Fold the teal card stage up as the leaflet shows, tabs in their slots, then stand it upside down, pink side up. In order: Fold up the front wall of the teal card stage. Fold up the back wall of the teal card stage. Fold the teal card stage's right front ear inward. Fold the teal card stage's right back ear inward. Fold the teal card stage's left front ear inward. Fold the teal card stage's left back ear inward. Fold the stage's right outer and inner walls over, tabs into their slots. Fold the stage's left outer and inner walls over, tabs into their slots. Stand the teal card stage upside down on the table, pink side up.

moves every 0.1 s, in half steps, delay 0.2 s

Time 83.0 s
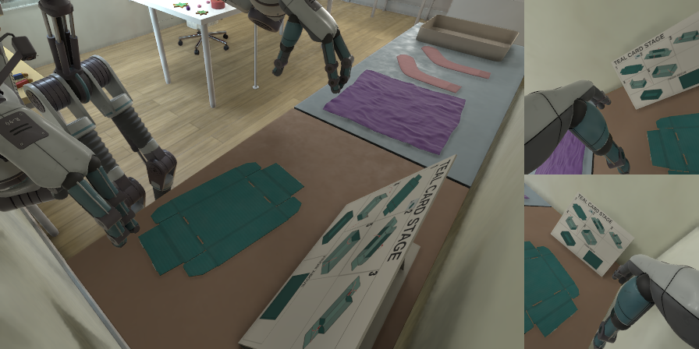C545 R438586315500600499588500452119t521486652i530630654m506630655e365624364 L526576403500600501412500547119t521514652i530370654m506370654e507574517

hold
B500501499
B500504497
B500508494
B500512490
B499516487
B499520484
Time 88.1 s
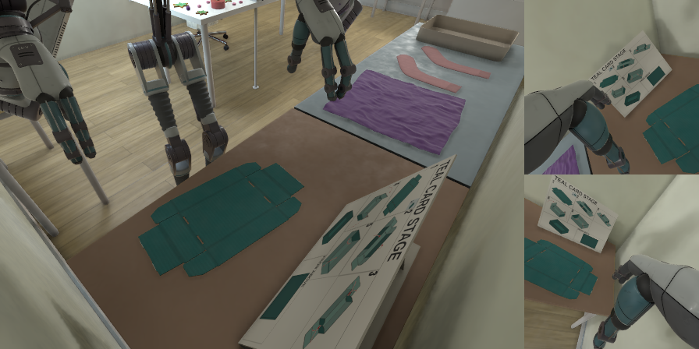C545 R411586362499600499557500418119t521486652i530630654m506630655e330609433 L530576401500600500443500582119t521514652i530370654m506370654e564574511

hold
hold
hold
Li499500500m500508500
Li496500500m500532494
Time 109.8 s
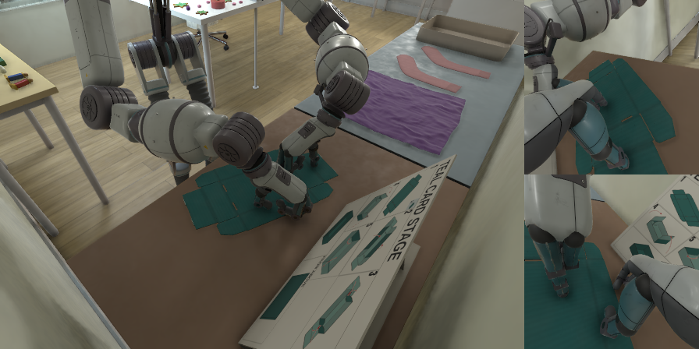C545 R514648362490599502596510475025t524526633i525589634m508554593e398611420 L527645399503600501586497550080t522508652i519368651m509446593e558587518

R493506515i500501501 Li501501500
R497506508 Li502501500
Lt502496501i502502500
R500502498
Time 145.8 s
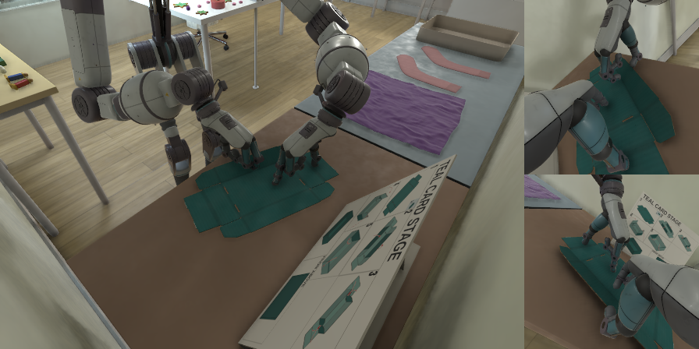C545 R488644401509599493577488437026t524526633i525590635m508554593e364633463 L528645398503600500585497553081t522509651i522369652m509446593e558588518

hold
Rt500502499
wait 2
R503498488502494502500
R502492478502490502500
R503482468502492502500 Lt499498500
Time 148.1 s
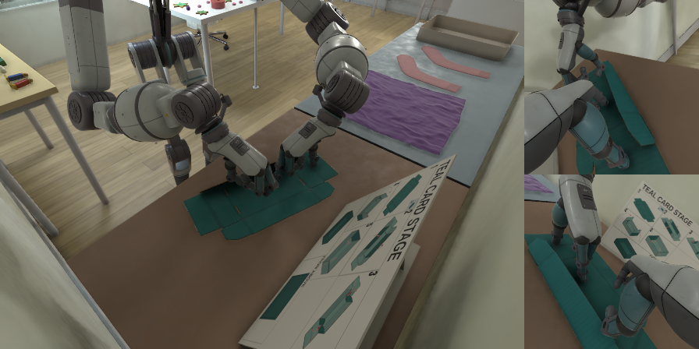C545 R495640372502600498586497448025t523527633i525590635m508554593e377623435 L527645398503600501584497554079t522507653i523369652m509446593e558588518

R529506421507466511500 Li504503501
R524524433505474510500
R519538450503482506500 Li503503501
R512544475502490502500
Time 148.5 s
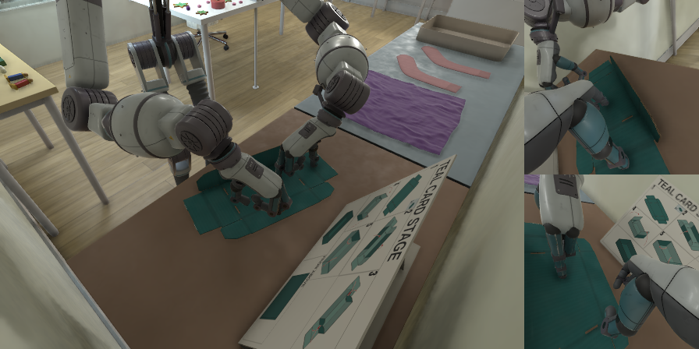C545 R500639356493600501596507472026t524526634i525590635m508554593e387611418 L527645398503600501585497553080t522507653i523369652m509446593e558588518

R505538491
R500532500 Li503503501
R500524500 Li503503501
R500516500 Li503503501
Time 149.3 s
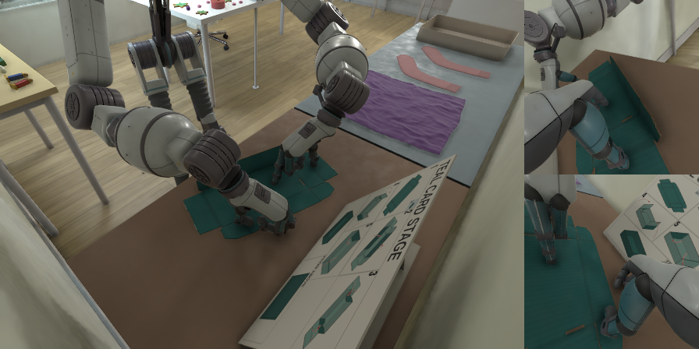C545 R502649350490600502598510480026t524526634i525590634m508554593e392608415 L527645398503600501585497553080t521508653i522369652m509446593e558588518

Ri499501501 Li503503501
Li503503501
Lt498497501
hold
Lt498497500
Ri499502502 Lt498499499
R500510500
R497508506500498502500 Lt498497501
R491506515500496502500 Lt498498501
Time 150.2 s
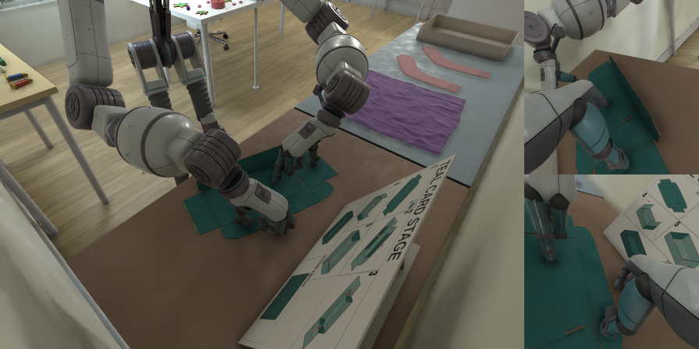C545 R503649350490600502598510480025t524526634i525590635m508554593e392608415 L527645398503600501585497553080t522508652i521369652m509446593e558588518

R490506519 Lt498498500
R492508517
R492508517
R492510519
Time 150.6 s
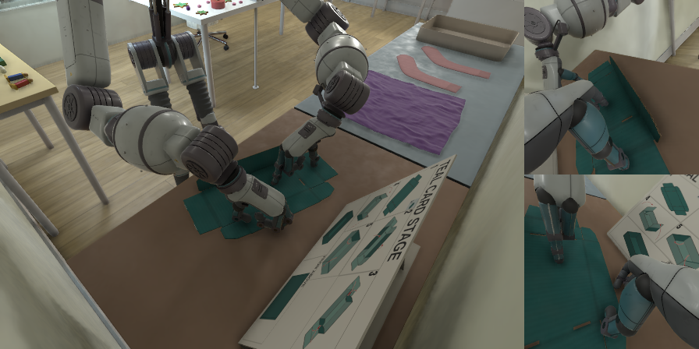C545 R501648352490600501598510482026t524526634i524591636m508554593e389609416 L527645398503600501585497553080t522508652i522370652m509446593e558588518

R495510515i500499500
Ri500498500 Li501502500
R503510506i500497500 Li500501500
Li499501500
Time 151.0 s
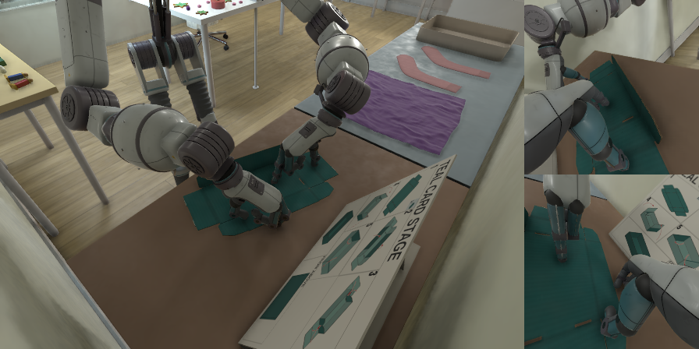C545 R499648354491600501598510481027t524526634i524593636m508554593e387610417 L527645399502600500586498552081t521509652i524370653m509446593e558588518

Ri500496499
Lt499497501i498501500
Ri500495499
hold
Ri501495499 Li498500499
Ri501495498 Li498500499
R501506508 Lt500497500i498500499
R501502508i501494498 Li498500499
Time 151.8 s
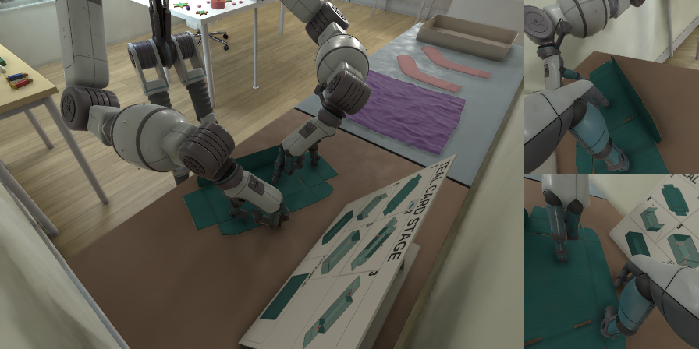C545 R499648354490600501598510481027t524526634i524592636m508554593e387610417 L527645399502600501586498551081t521509652i523370653m509446593e558588518

R501496508
R503492508 Li497499499
R503492508i501494498
R501492508 Li496499499
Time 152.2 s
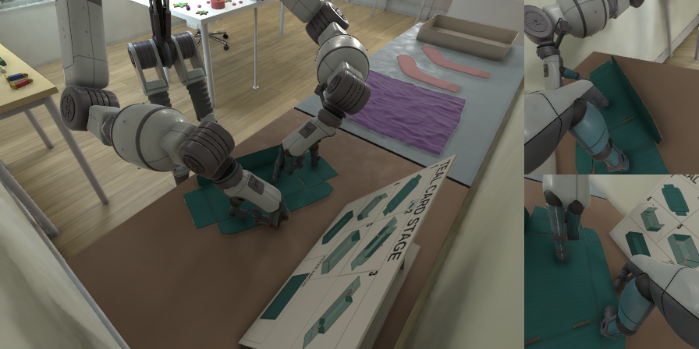C545 R499647355490599501598510481027t524526634i524592636m508554593e387610417 L527645399502600501586498550081t521509652i523370653m509446593e558588518

R499492510i501494498 Lt501497501
R499492512 Li496499498
R501496510i501493498 Li495499498
Li495499498
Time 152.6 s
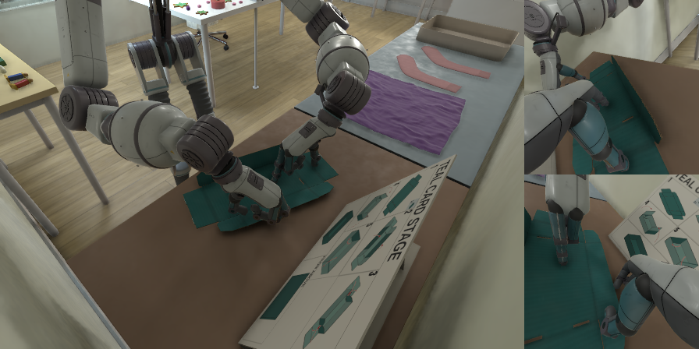C545 R499645355490599501598510481026t524526634i524591635m508554593e386610417 L527645399502600501587498550081t521510652i523370653m509446593e558587518

Li495499498
Li495499498
Ri501493497 Lt502497501
hold
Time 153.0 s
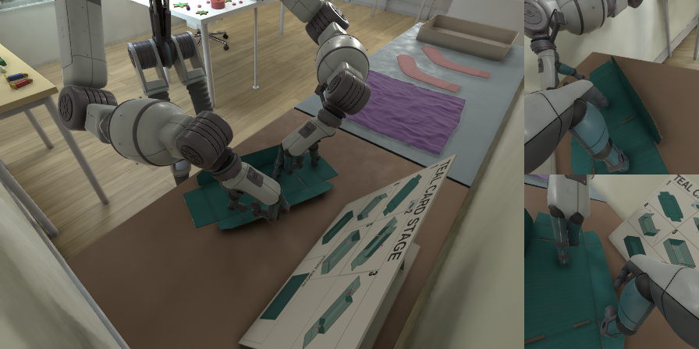C545 R498643356490599501598510481026t524526634i525591635m508554593e386610417 L527645399502600501587498549081t521509652i522370653m509446593e558587518

Li495498498
hold
hold
Ri501494498
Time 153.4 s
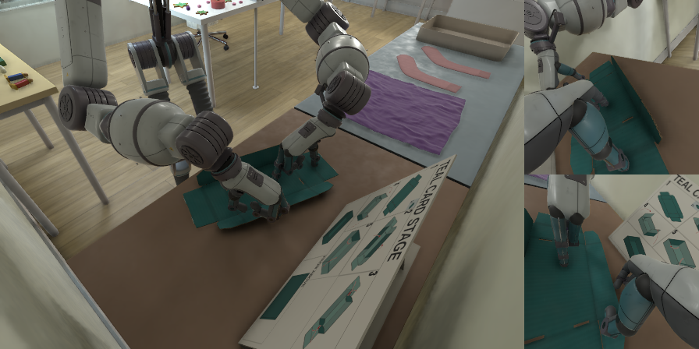C545 R498643356490599501598510481026t524526634i525590635m508554593e386610417 L527645399502600501587498549081t521509652i522370653m509446593e558587518

Lt503498500
Lt503497501i495497498
Lt503497501
hold
Li496499498
Ri501495499
R506510495502502502500 Lt503498500i496500498
R510516479502508502500 Lt503497501
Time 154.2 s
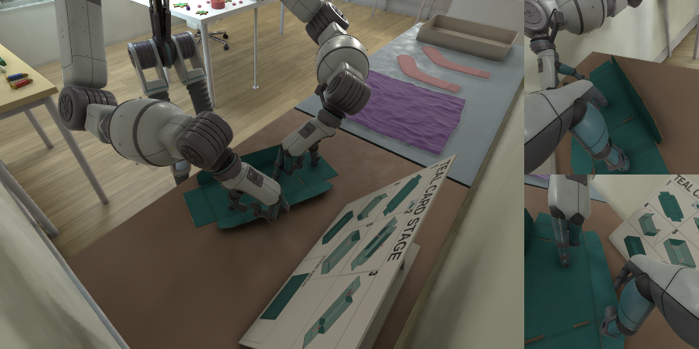C545 R498643356490599501598510481025t524526634i525590635m508554593e386610417 L527645399503600501587497549082t522509652i521369652m509446593e558587518

R511524473500508500500 Lt503496501
R510530475 Lt503498501i497500499
R503528494i500500499 Lt503498500i499500499
R497516508i499503501 Li500500499
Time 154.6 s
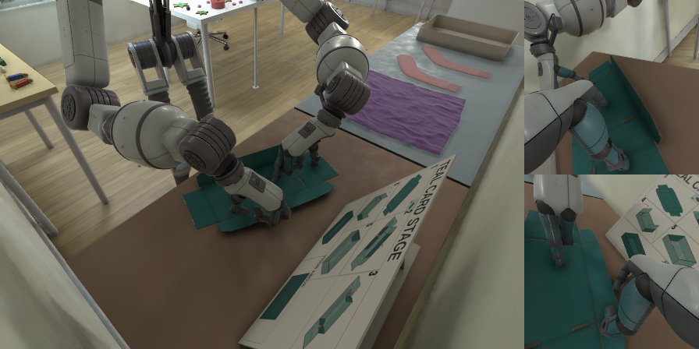C545 R500646353490599502597511477024t524526634i526586634m508554593e388610416 L527645399503600501587497550081t522509652i518369652m509446593e558587518

R492506519i499505501 Lt503497501i501500500
R490504521i499503501
R492500519i500501500 Li501501500
R497490514504494502500 Li501500500
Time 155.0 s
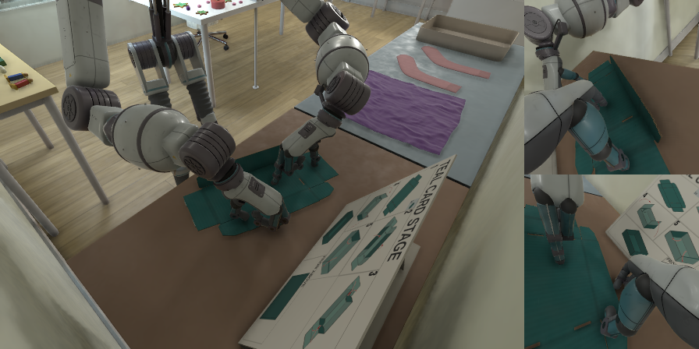C545 R499648354490600502597510476026t524526634i525590635m508554593e387611418 L527645399503600501587497550081t522509652i519369652m509446593e558587518

R501480510506488499500i500497499 Lt502496501
R501474510506482499500i501495499e505492489
R496476516508478499500 Lt501497500
R492474523510472499500i501494499 Li498500499
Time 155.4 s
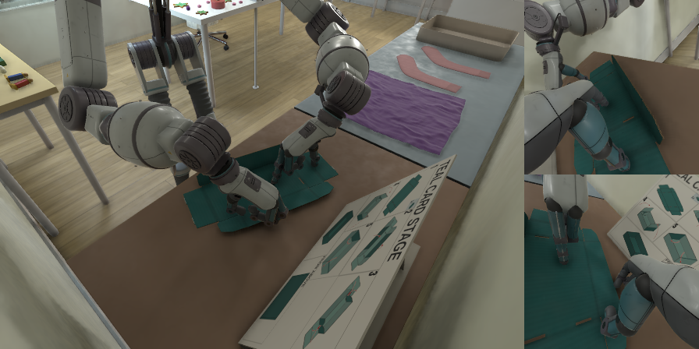C545 R497645356491600503597510478027t524526634i524593636m508554593e385611417 L527645399502600500587498550082t523510652i522370652m509446593e558588518

R489478527512470499500 Lt501496501i497500499
R487486531514468501500i501495499
R481502534514468501500i501496499 Li496500499
R479514536514470503500
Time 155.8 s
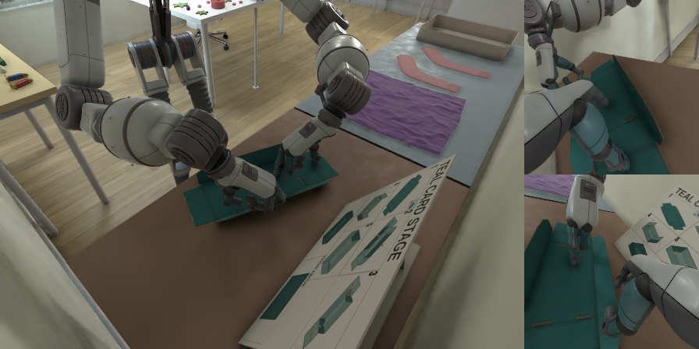C545 R496639359492599506599509495026t524526634i525591635m508554593e385609415 L527645399502600501587498550082t522510652i523370652m509446593e558588518

R479522534512474503500 Li496500499
R483522530510476501500i500499501
R484528526508484501500i500499501
R488532521504492502500i500499500 Lt502497500
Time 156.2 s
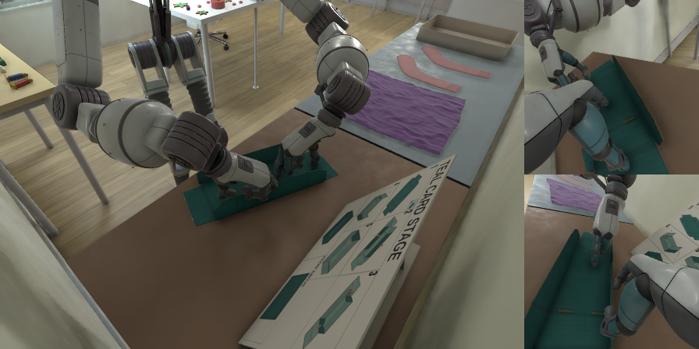C545 R492639367489599513599509515025t525526634i525588634m508554593e383608414 L527645399502600501587498550082t522510652i522370652m509446593e558588518

R493516515502496502500i500499500 Lt502496500
R497494506t495501498i500500501 Lt502496501i496499499
R496478504 Lt502497500
R497462506t496501497
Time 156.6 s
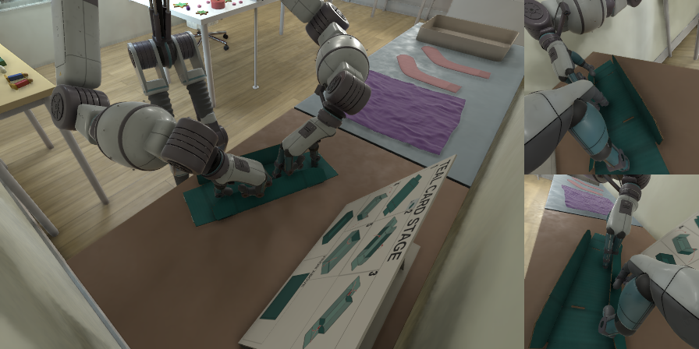C545 R489642371489598514597508521026t526526635i525589634m508554593e381610416 L527645399502600501587498550082t522510652i522369652m509446593e558588518

R489458509t498501498 Li496501499
R477466508t501500500i500501500 Li498503500
R476482504 Lt503498501
Li499504501
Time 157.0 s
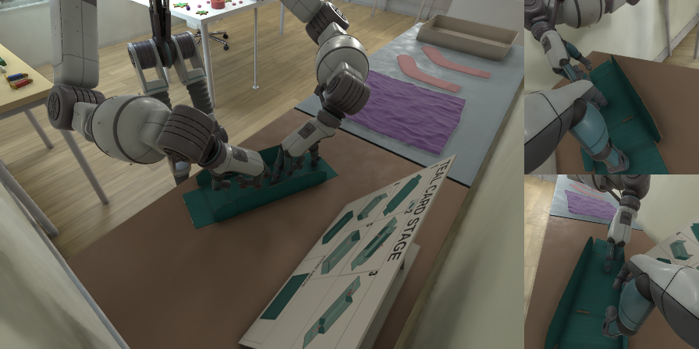C545 R488635373489598515597508522025t522526632i525589635m508554593e380609415 L527645399503600501587497550082t521509651i520367651m509446593e558587518

Li500503501
hold
Lt504497501i500503501
Li500503501
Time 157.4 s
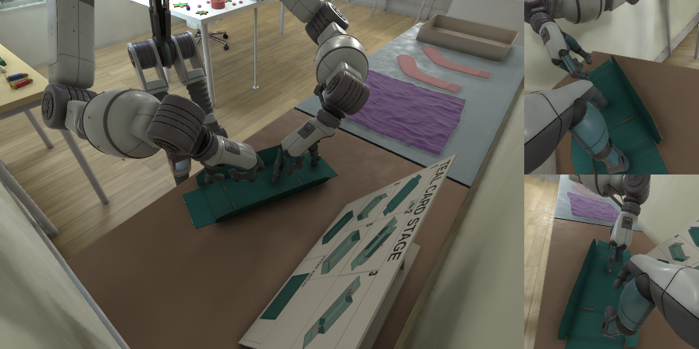C545 R484632374488598515597508522025t524526633i525590635m508554593e377608415 L527645399503600501587497550082t521510651i520369652m509446593e558588518

hold
Li501504501
hold
hold
Li500504501
Lt504498500
Li500505501
hold
Li501505501
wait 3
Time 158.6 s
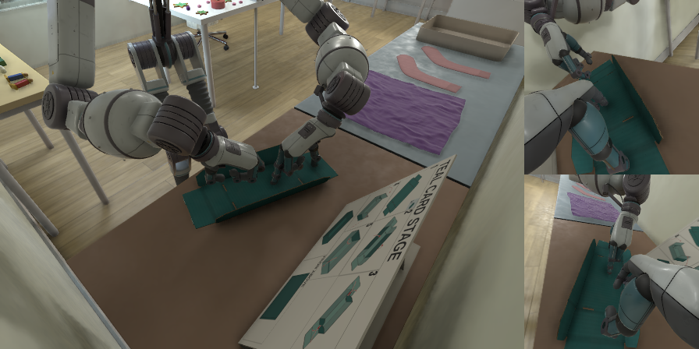C545 R484632374488598515597508523025t524526633i525590635m508554593e377608414 L527645398503600500586497550082t522510651i521369652m509446593e558588518

Lt504497501
hold
hold
Li501505501
hold
Li500505501
Li500505501
Li500506501
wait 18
R482500504498498498500t501498501i500502500 L505532506i501506501
R461498512t499494506i499505505 L505530506
R436496520496496496500t498491511i497508510
R424494525495494492500t495491514i497508513
R416494528495494492500t499493513i499505513
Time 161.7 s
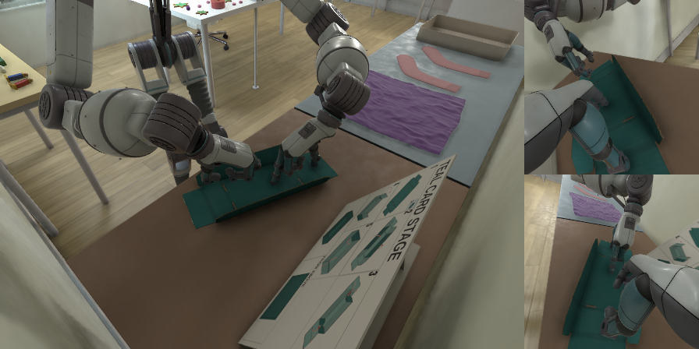C545 R481632375489598513597508523029t524524635i524593637m508554593e373609416 L527645398503600500586498550082t522510651i522369652m509446593e558588518

R414494530495494492500t502494509i500502508
R414494530495494494500t503497504i500504504e411502537
R416494528497492494500t501497501
R422494526497494494500t500499500
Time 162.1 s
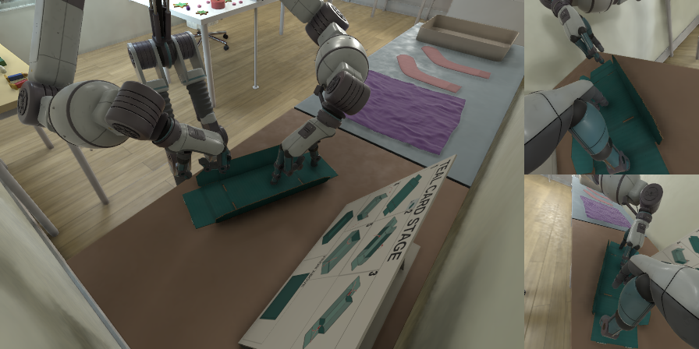C545 R464630381494599508596504527045t522513652i522602653m508554593e354610421 L527645398502600500586498551082t523510651i521369652m509446593e558588518

R434500522497494494500t500498500
R459522514t499499500
R484544504t498500500 L507530505t503497501
R499556492 Li501505501
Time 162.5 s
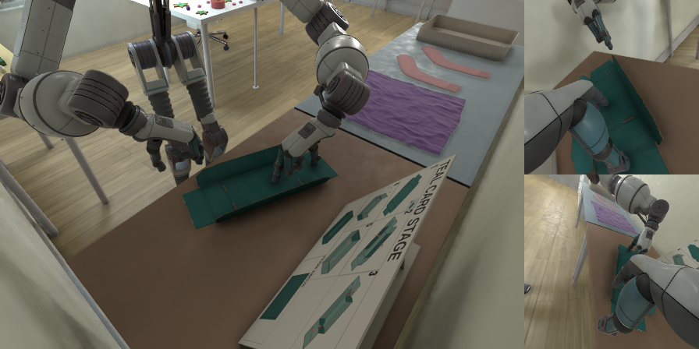C545 R448629387499600504595500531049t523511653i522605655m508554593e336610429 L527645398503600500586498551082t523510651i521369652m509446593e558588518

R504552484
R515536464
R527516447e542504478
R545504441
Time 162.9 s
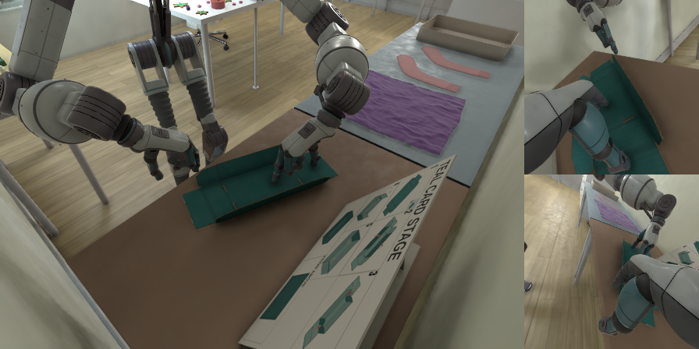C545 R446638386499600505595500532049t521510653i522605655m508554593e334611432 L527645398503600500586498551082t523510651i522369652m509446593e558588518

R560504454
R572504479
R577502505 Lt502497501
R573506529
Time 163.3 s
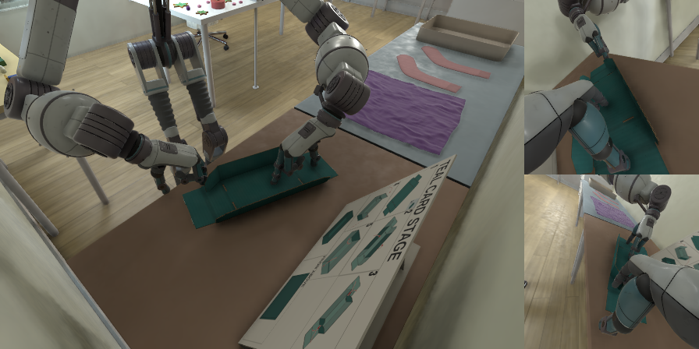C545 R453640376499600505595500532049t521510653i522605655m508554593e345611426 L527645398503600500586498551082t523510651i522369652m509446593e558588518

R562510540i499501500
R546512544
R532510537 Lt501497500
R519508526
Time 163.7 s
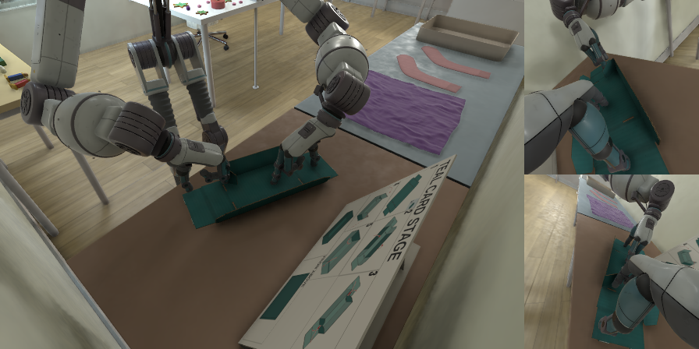C545 R468640381498600505595500532049t521510653i521605655m508554593e355614425 L527645398503600501586497551082t523510652i522369652m509446593e558588518

R507504511
R487490485i501501500
R466476461e483488488
R450464438i501500500
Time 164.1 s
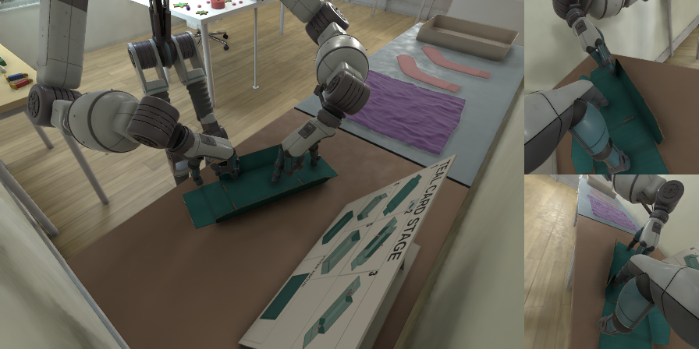C545 R472641387498600505595500532049t521510653i521606655m508554593e357615427 L527645398503600501586497551082t523509651i521369652m509446593e558588518

R447460427i500499500
R468466417
R494480416
R512488418 Lt501497501
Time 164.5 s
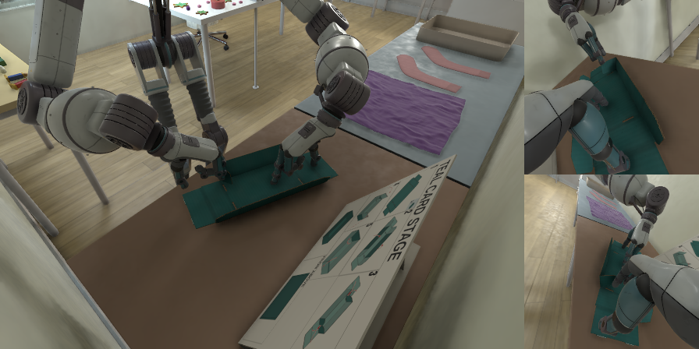C545 R463634377499600505595500532049t521510653i522606655m508554593e353611423 L527645398503600500586498551082t523510651i521369652m509446593e558588518

R516488414
R521492404
R528500397
R532518413
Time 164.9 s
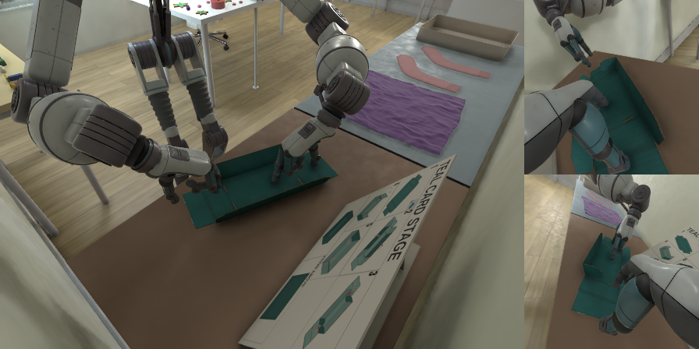C545 R463630360499600505595499532049t521510653i521606655m508554593e359605414 L527645398503600501586497551082t523510651i521369652m509446593e558588518

R526538439
R511552473 Lt500497501
R498550498
R483536528
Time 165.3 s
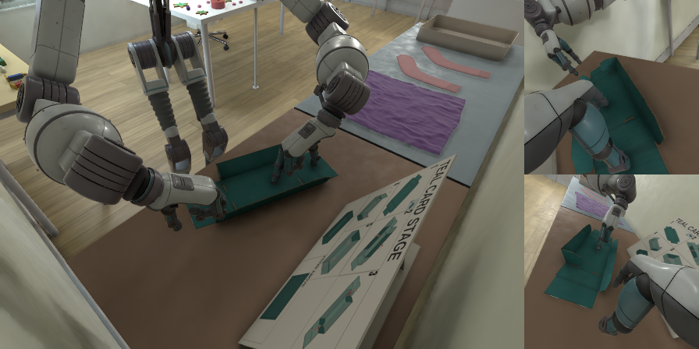C545 R468633343498600506595500532049t521510653i521606655m508554593e370599406 L527645398503600501586497551082t523510651i522369652m509446593e558588518

R477516548
R484506564
R501504570
R528506566
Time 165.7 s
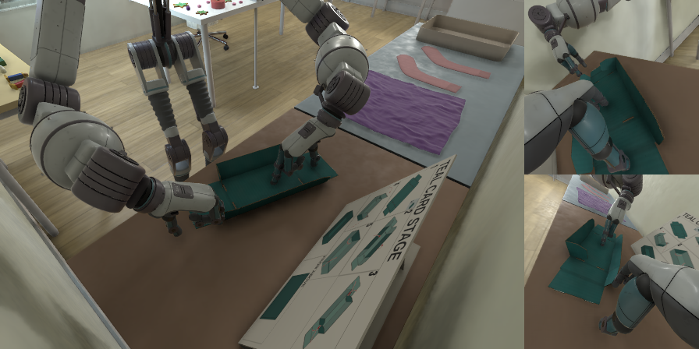C545 R465639347498600505595500532049t521510653i521606655m508554593e366603410 L527645398503600501586497551082t523509652i522369652m509446593e558588518

R555504553e524522520
R572508535
R574510519
R565512506i500501500
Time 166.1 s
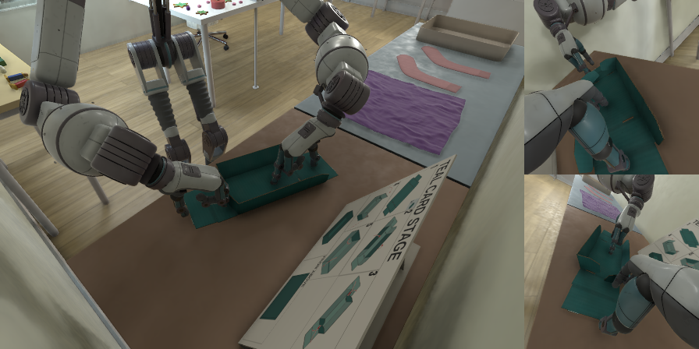C545 R469639360499600505595500532049t521510653i521605655m508554593e364608416 L527645398503600501586497551081t523509652i521369652m509446593e558588518

R552514499 Lt500498500
R533510493
R516504494 L507528505
R491486491 L505520506
